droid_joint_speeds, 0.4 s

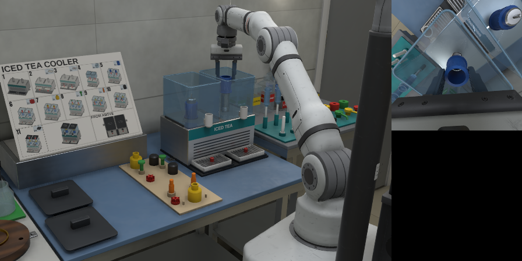R joints 28 47 44 -1 89 -159, 666 -323 265, -1 -2 -100, 75 66 -2, 45. Torso joints 387. Camera -405 960 691, 64 -68 -35, -72 -69 2

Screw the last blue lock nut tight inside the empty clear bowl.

[0.00, -0.01, 0.28, 0.00, -0.27, 0.00, 0.68, 0.000]
